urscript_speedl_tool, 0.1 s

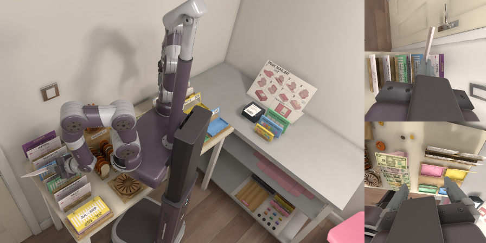R 38 1063 1367, 0 100 -1, 44 1 90, 94. L -437 1152 758, -80 56 19, -34 -70 63, 3. Base. Camera 1434, 9 71 70, 99 -13 0

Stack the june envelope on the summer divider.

speedl(in_tool([0.000, -0.004, -0.001, 0.00, 0.00, 0.00]), a=5) # right
rq_move(0) # right
speedl(in_tool([-0.021, -0.188, -0.073, -0.60, 0.01, -0.30]), a=5) # left
rq_move(255) # left
set_base([0.000, 0.000, 0.00])
